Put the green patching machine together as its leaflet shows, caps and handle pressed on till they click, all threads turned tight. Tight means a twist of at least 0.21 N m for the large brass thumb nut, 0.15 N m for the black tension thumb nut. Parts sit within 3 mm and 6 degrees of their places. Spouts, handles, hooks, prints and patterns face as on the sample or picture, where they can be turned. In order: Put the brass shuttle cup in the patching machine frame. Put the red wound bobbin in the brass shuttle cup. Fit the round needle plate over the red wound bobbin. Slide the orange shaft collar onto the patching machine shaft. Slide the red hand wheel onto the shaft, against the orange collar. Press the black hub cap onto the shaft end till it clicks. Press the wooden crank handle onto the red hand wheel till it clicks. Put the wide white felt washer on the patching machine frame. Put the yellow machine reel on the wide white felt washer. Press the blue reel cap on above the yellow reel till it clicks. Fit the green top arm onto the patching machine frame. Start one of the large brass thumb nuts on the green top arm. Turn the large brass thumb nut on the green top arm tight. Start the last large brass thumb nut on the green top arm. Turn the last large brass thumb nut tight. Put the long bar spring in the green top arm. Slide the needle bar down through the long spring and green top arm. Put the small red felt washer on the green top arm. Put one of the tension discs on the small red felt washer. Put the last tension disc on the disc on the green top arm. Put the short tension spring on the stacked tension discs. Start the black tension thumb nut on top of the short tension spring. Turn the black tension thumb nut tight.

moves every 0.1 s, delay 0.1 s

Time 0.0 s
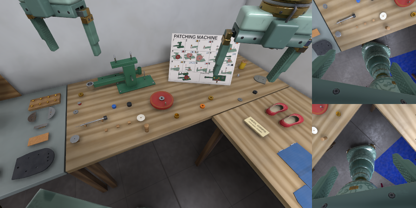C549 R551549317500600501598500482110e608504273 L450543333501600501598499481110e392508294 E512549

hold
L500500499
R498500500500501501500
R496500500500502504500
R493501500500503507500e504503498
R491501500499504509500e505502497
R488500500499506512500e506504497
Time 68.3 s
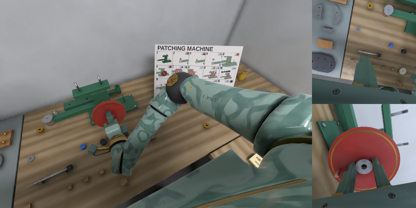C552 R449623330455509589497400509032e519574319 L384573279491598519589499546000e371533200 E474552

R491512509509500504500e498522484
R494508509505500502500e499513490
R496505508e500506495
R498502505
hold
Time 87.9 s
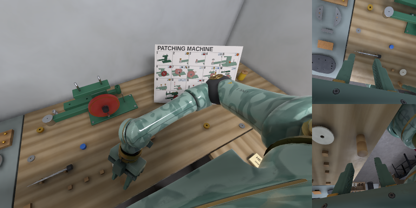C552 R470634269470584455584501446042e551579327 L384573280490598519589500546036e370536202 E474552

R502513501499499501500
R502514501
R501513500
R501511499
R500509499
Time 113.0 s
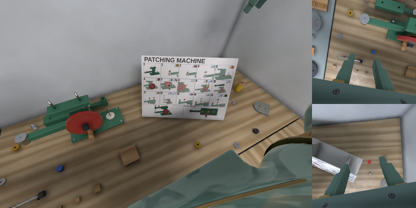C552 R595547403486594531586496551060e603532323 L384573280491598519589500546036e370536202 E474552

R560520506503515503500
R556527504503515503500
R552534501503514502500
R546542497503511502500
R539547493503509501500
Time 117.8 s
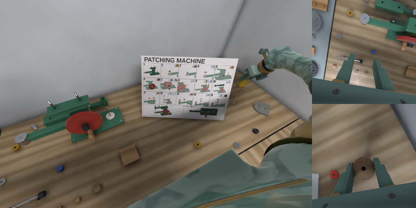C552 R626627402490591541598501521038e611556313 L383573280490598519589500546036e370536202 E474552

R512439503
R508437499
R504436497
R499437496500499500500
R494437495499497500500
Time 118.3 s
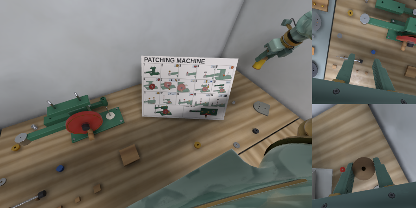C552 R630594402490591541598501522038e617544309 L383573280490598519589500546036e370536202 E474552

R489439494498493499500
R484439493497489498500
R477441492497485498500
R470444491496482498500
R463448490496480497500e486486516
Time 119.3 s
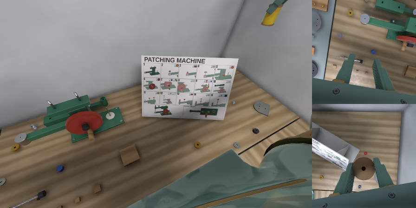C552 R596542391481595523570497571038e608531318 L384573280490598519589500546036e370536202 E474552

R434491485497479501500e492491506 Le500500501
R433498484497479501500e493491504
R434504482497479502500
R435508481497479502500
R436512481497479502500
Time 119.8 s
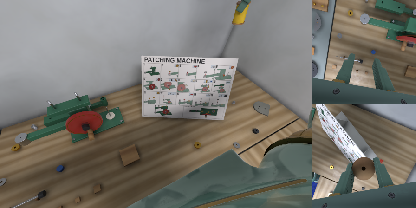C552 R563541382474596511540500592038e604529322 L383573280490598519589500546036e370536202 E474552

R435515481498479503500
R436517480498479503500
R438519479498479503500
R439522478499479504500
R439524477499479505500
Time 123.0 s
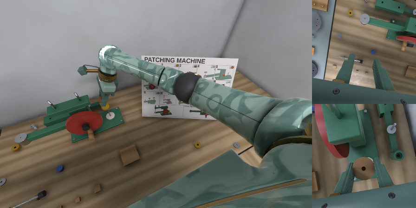C552 R439619345461590481455499589038e526574323 L383573280490598519589500546036e370536202 E474552

R500504500
R501505500
R501505499
R501504499
R500502500
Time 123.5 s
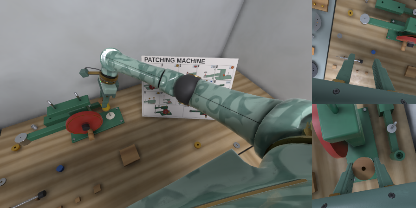C552 R439621345461590482455498589038e526575323 L383573280490598519589500546036e370536202 E474552

hold
hold
hold
R501505499
R501511499
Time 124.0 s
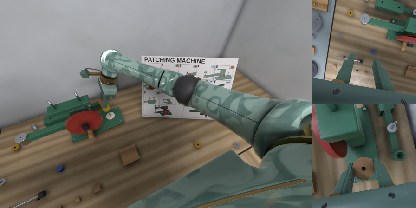C552 R439622346461590482455498589038e526575322 L383573280490598519589500546036e370536202 E474552

R501517500
R500519500
R500520500
R501519499
R501516499
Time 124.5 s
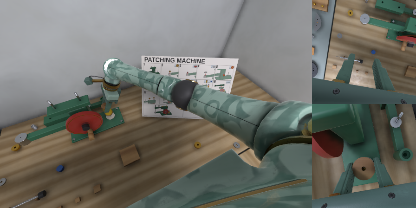C552 R439632345461590482455499589038e524578320 L384573280490598519589500546036e370536202 E474552

R501514500
R500511500
R500507499500500500511
R500503499
hold
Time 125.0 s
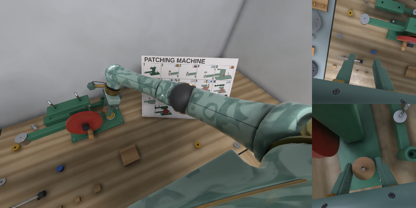C552 R439638345460590482455499589049e523579318 L383573280490598519589500546036e370536202 E474552

hold
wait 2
R501488500 L505511500
R502477500 L510524500500500500508
R511467502500501499500 L515537499501500500500
R523461504499504498500 L518548499
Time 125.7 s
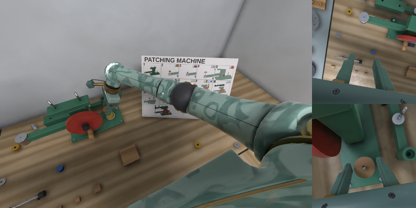C552 R440631345460590482455498589049e527578321 L386580281490598519589500546044e370539202 E474552

R535460505498512495500 L521556500502500501500
R544462505497520493500 L522559501
R550465504496525492500 L521560501502500500500
R552466504496527492500 L520560501502500500500
R553468504496528492500 L519561502502500501500
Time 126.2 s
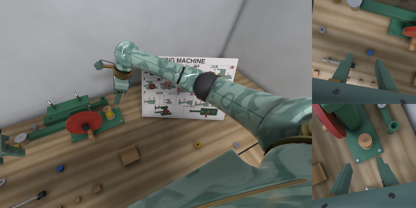C552 R461612349465593490485505599049e550573330 L396611281490597522589499546044e371552205 E474552

R554468504496529492500 L516560503502500501500
R555470504497529492500 L512553503
R555470504498529493500 L508545503
R555471504498529495500 L504534503501500500500e505515508
R555471504499530495500 L502524502e503509506
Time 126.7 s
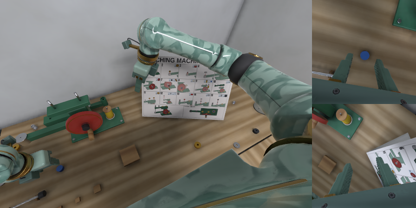C552 R489596351475597503537507592049e574560334 L403639283489597523589499546044e375565211 E474552

R555471504500530496500 L500512502
R556471503500530496500
R556473503501529497500
R554474503501527498500
R547477502501521499500
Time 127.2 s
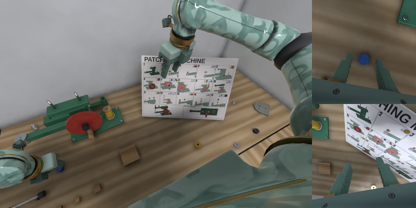C552 R518581354485598515580503561049e597545327 L403643284489596524589499546044e375565212 E474552

R539481502500514499500
R529486502500507499500
R520490501500503499500
R511495500
R504498500
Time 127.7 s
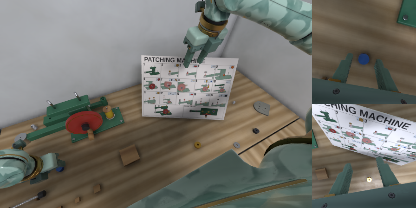C552 R534573355489598518589502545049e606540321 L403643284489596524589499546044e375565212 E474552

hold
hold
L501504500501501501500
L501509500
L501512500
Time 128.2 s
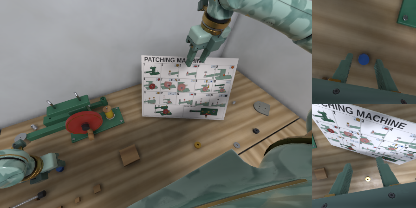C552 R534573355489598518589501545049e606540321 L403645284488596525589499546044e376567212 E474552

L501511500
L500509500
L500506499
L500503499
L500501500
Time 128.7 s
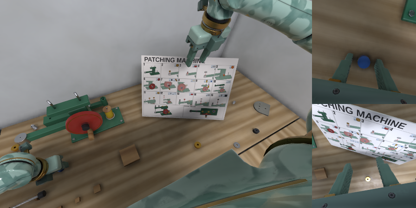C552 R534573355489598518589501545049e606540321 L403649284488596525589499546044e376569213 E474552

hold
L500499500500500500460
L500499500500500500460
L500499500500500500460
hold
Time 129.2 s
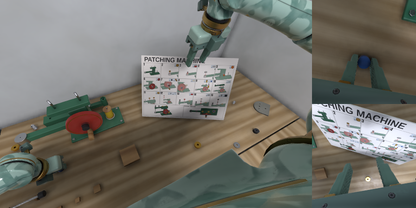C552 R534573355489598518589501545049e606540321 L403649284488596524589499546023e377569213 E474552

hold
hold
L503489497
L507477494500499500500
L515466490499496500500
L525459489499493499500
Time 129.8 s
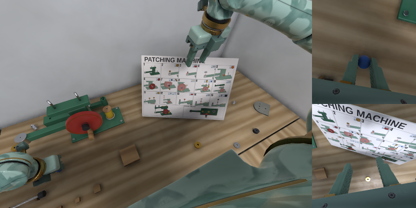C552 R534573355489598518589501545049e606540321 L406641282488596524588499548023e375566212 E474552

L533453493499488499500
L537452500498484499500e502490533
L539454511498482499500e507488551
L539457521498481499500
L536462532499481500500
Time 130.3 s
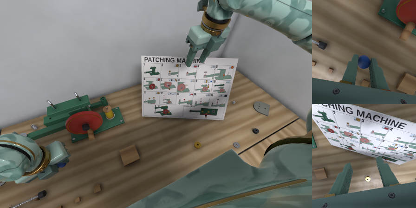C552 R534573355489598518589501545049e606540321 L425617285484597518571498570023e377560230 E474552

L533467541499482500500
L529473548500482500500
L525479553500481500500
L521487557501481500500
L517494559501482501500
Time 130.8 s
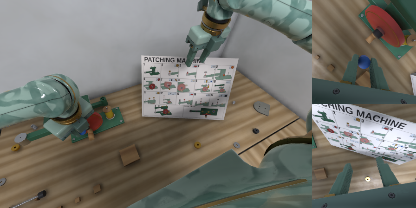C552 R534573355489598518589501545049e606540321 L440605311479597510544500590023e394548261 E474552

L512502560502482501500e543503534
L508510560502482501500
L503521556502483501500
L499529551503484502500
L496535537503488502500
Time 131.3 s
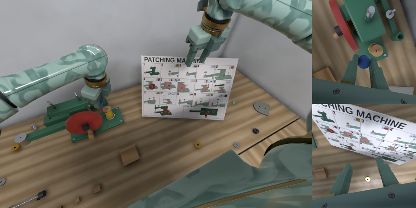C552 R534573355489598518589501545049e606540321 L443612340475597503512501599023e420553277 E474552

L494536524503493501500
L493531512502497501500
L493524505
L495514502501500500500
hold
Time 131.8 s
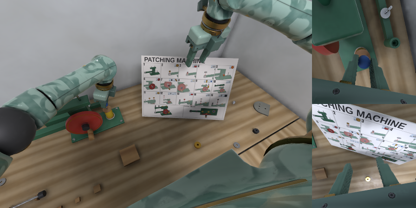C552 R534573355489598518589501545049e606540321 L441626347474596502505499600023e431559279 E474552

hold
hold
hold
L500501498
L500502498499500500500
L500503498
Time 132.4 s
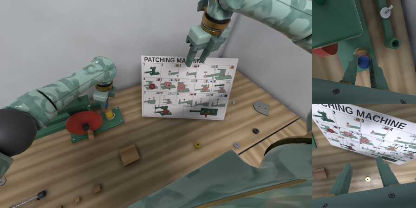C552 R534573355489598518589501545049e606540321 L441626347474596503505499600023e430560279 E474552

L501503498
L501503498
L500504499
L500505499
L500505500
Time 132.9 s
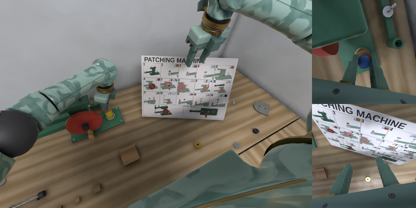C552 R534573355489598518589501545049e606540321 L441629347474597502505499600023e431561279 E474552

L500504500
L500504499
L500505499
L499505499
hold
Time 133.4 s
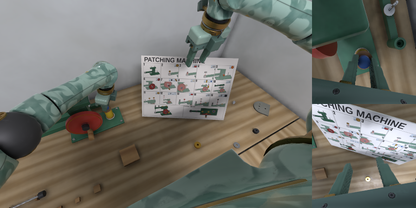C552 R534573355489598518589501545049e606540321 L441631347474597502505499600023e432562279 E474552

L500501499
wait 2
L500502499
L500503499
L500504499
L500506499
hold
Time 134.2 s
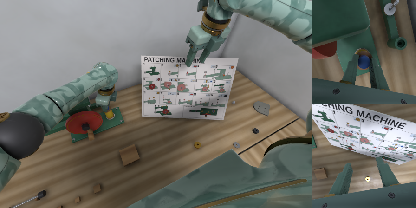C552 R534573355489598518589501545049e606540321 L441632347473596502505499600023e433563279 E474552

L499505499499500499500
hold
hold
L499502499
L500500499500500500510
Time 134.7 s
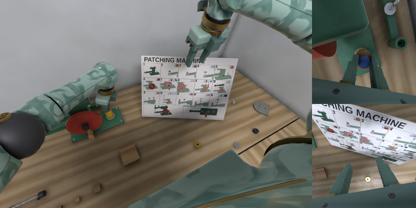C552 R534573355489598518589502545049e606540321 L441632347474597502505499600023e433563279 E474552

L500499499
R500499499
hold
hold
hold
hold
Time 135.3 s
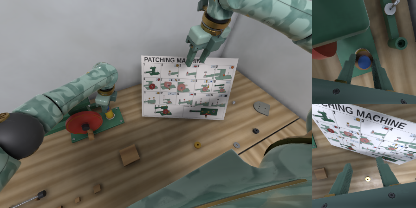C552 R534573355489598518589501545049e606540321 L441632347474597502505499600033e433563279 E474552

hold
L500490500
L500479500
L501467499
L502459498
L502452499
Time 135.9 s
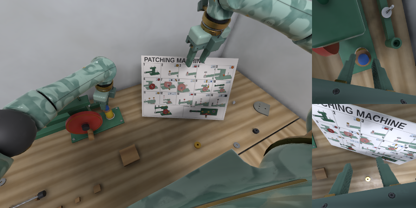C552 R534573355489598518589502545049e606540321 L441621347474597502505499600033e428557279 E474552

L500450500
L499455500499499500500
L498463500
L498472500
L499480499
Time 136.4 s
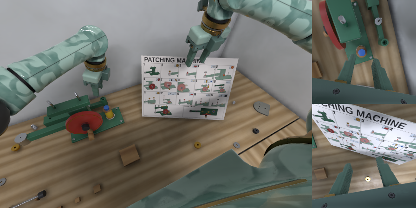C552 R534573355489598518589501545049e606540321 L441599347474597502505499600033e425546280 E474552

L500490499
L500496500
hold
hold
L500500499 B500500499
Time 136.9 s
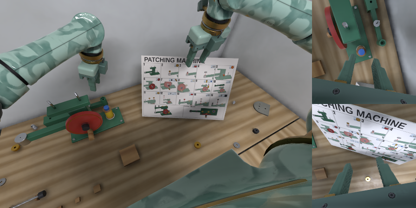C552 R534573355489598518589501545049e606540321 L441595347474597502505500600033e425544280 E474552

B500500492
B500500480
B500500465
B499500451
B499500440
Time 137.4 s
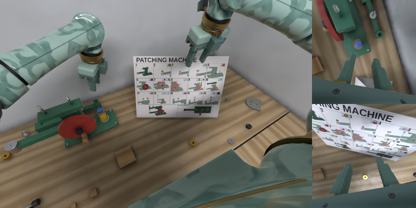C552 R534573355489598518589501545049e606540321 L441595347474597501505500600033e425544280 E474552

B499500433
B499500427
B499500425
B499500428
B499500432
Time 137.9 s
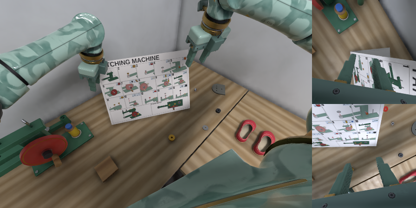C552 R534573355489598518589502545049e606540321 L441595347474597501505500600033e425544280 E474552

B499500439
B500500450
B500500463
B500500478
hold
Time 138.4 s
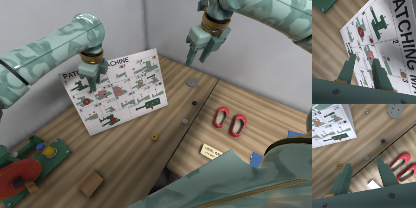C552 R534573355489598518589502545049e606540321 L441595347474597501505500600033e425544280 E474552

hold
hold
hold
hold
E504500
E521500
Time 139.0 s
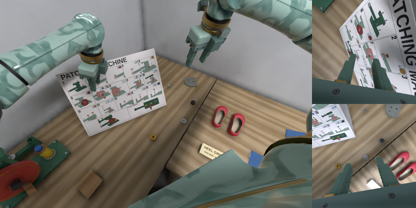C552 R534573355489598518589501545049e606540321 L441595347474597501505500600033e425544280 E474552

E550500
E584500
E615500
E637500
E645500
